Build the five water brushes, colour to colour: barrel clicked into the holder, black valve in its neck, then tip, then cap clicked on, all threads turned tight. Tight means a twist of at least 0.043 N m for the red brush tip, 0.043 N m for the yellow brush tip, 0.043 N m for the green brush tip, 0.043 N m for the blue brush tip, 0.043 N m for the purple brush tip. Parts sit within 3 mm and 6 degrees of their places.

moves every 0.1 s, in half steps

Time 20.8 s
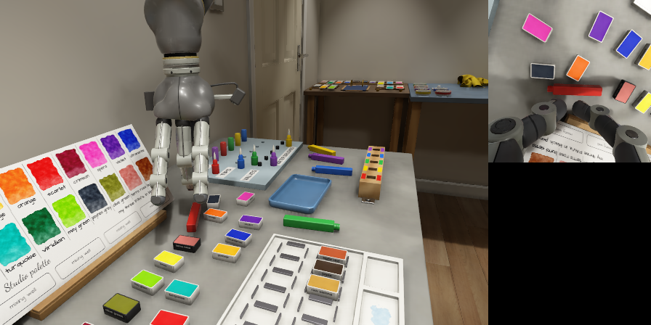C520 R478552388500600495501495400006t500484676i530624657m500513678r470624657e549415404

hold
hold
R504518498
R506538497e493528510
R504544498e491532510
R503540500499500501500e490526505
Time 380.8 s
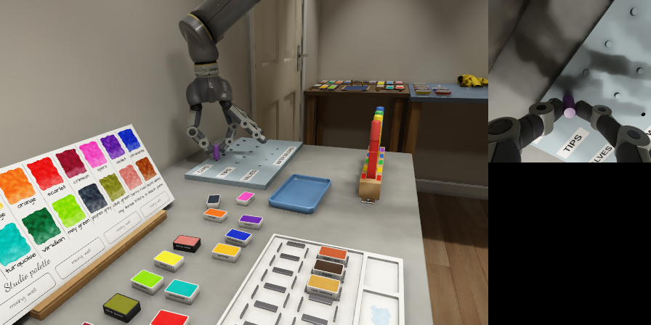C520 R484557455505600502598494518010t500482676i530622659m500515678r470619662e553450401

R548474507500494492500t500531483i500493506m500455471r500495504
R583486513500492485500i500492506m500455471r500493505
R599490516499492484500i500492506r500493505
R602486520501494483500i500492506r500493504
R603480517500496485500i500492505r500493504
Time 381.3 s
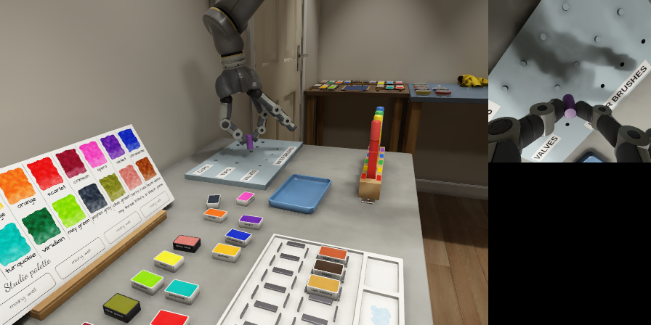C520 R507553459517598502595483524009t500483675i530611668m500515677r470609669e556437398

R603474515498496488500i500492505r500493504
R603468515499498490500i500493504r500492505
R600464514500500492500i500492504r500492504
R599460510
R600458506i500494503
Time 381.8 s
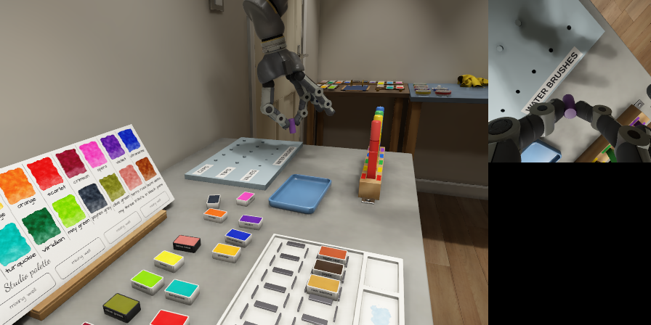C520 R535543462523597502594478525009t500483675i530600674m500515677r470598675e564419396

R601456501499502498500i500494502r500497501
R599454495500504500500
R597454490499504502500
R598454485499504504500
R596454480500506508500
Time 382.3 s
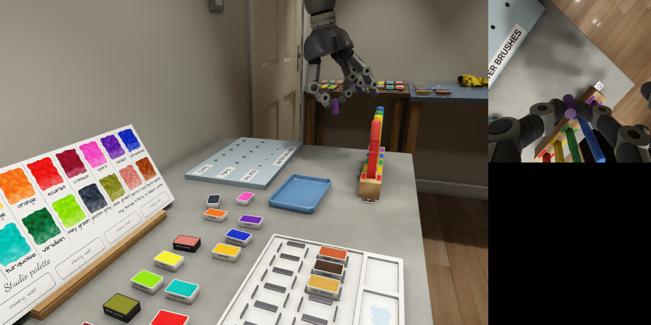C520 R562531460519598501596481523009t500483675i530594676m500515677r470596676e579399393

R596456473499506511500
R594460466500506515500
R589468461502506514500
R567482465501504510500
R541498475500502506500
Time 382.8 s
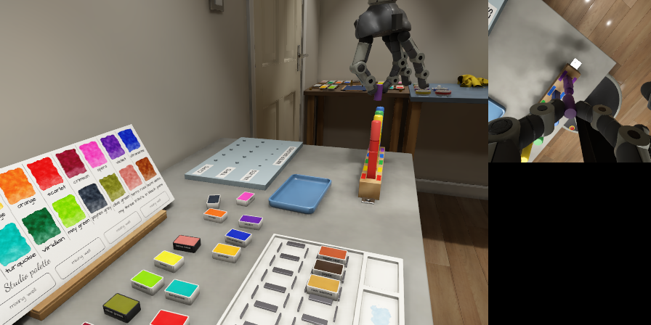C520 R584523450506600502598494518009t500483675i530594676m500515677r470596676e604381388

R516504489
hold
hold
hold
R496512501499500496500
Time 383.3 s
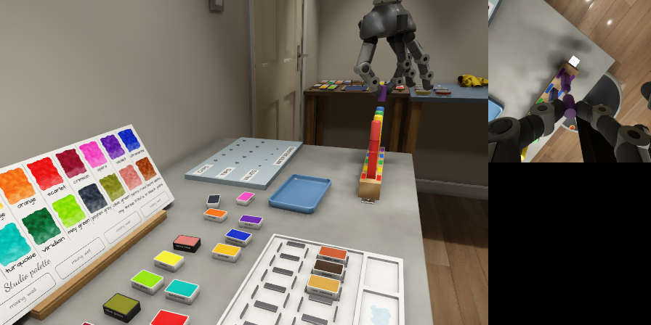C520 R585524450506600501598494518009t500483675i530594676m500515677r470596676e606380388

R494526500500500492500
R494536500
R498538501
R502532501
R502524499
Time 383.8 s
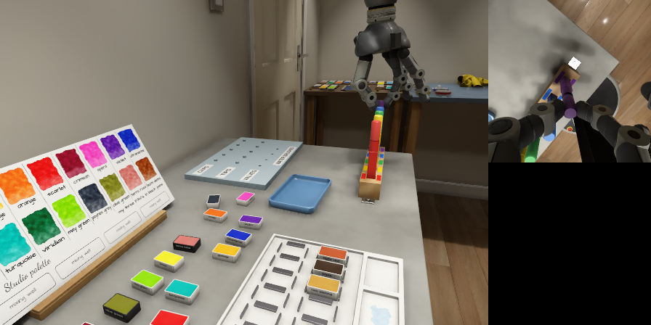C520 R585533450510600501598490518009t500483675i530594676m500515677r470596676e597386391

R500514500
hold
hold
R502504499501500502500
R504510499
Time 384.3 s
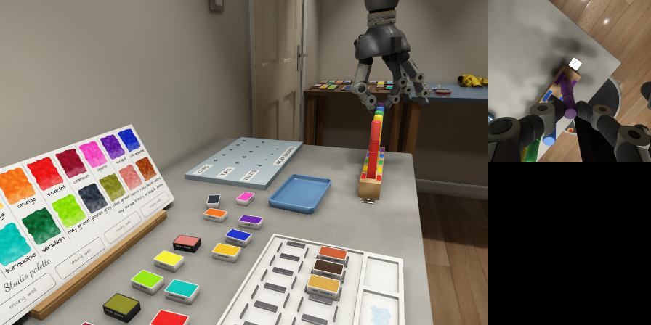C520 R585534450509600502598491518009t500483675i530594676m500515677r470596676e596386392

R504514499501500502500
R502518499
hold
hold
hold
R500508500
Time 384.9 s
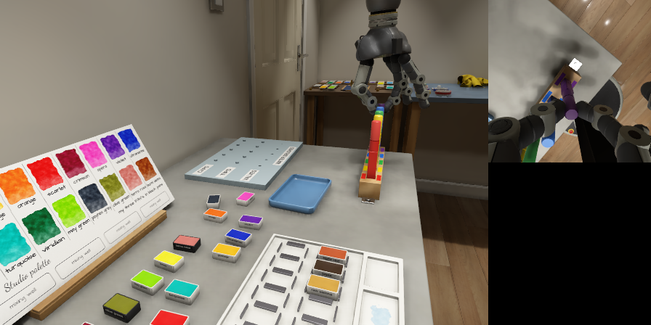C520 R585535450508600502598492518009t500484674i530594676m500516677r470596676e596386393

R500504500t500522490m500463481
R500504500t500508497m500486495
R502504499500498500500t500499500m500500501
Rt500498500m500501500
R500504500500502500500t500497500m500502500
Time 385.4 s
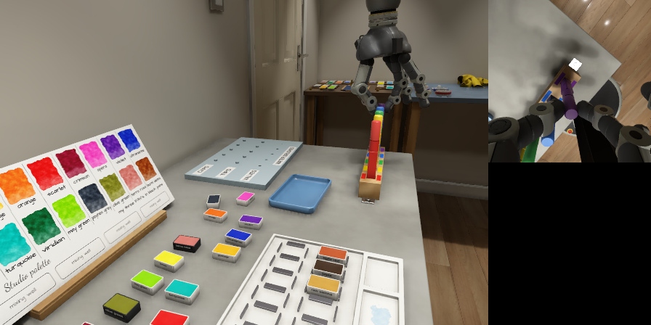C520 R585535450508600502598492519013t500482674i530594676m500518678r470596676e596386393

R500502500500502500500t500496500m500503499
R500498500500498500500t500496500i500504498m500504500r500504498
R502484499m500504500
R500466500498498501500i500513494r500514493
R500444500498480501500t500498501i500515492r500519489
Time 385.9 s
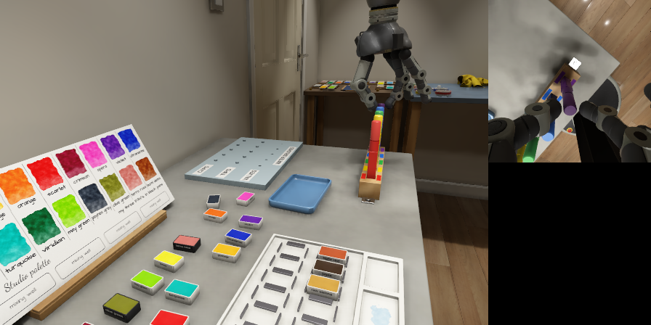C520 R585531450508600501598492519022t500478674i530599673m500523678r470601673e599384391

R500426500500456500500t500497501i500519488r500518488
R502418499500440500500i500517488r500513490
R502418499500434500500t500498501i500513490r500509492
R500432500499444498500i500507495r500507495
R500454500499462498500i500504497
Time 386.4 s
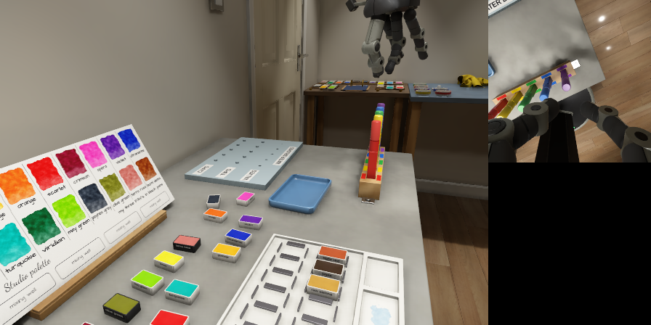C520 R585511450506600505576492564025t500475676i530623659m500523678r470622659e622375386

R500478500499480498500r500502498
hold
hold
R500500500
Rr500501500
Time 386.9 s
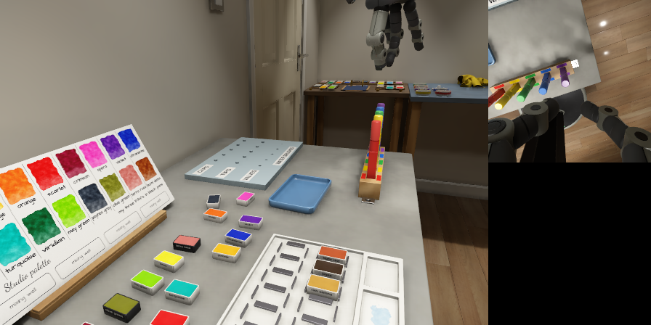C520 R585508450506600506570492571025t500475676i530625657m500523678r470624657e625374385

hold
hold
hold
hold
hold
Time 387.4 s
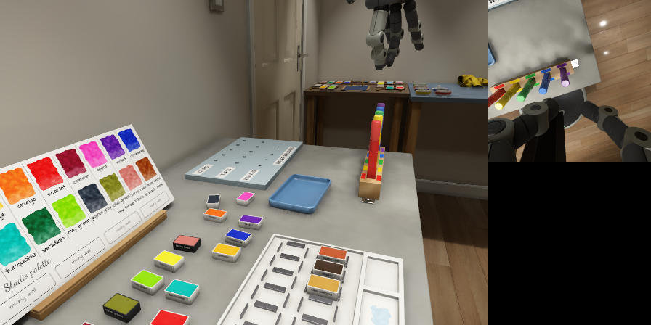C520 R585508450506600506570492571025t500475676i530625657m500523678r470625657e625374385

hold
hold
hold
hold
hold
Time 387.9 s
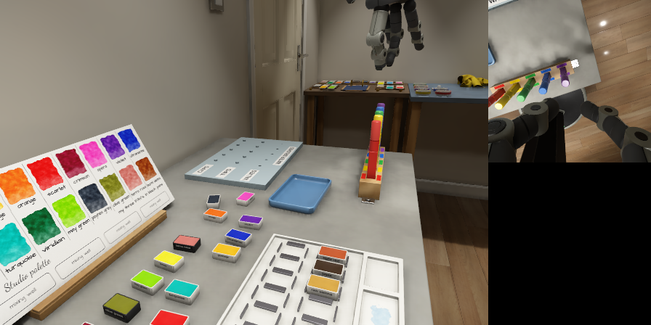C520 R585508450506600506570492571025t500475676i530625657m500523678r470625657e625374385

done
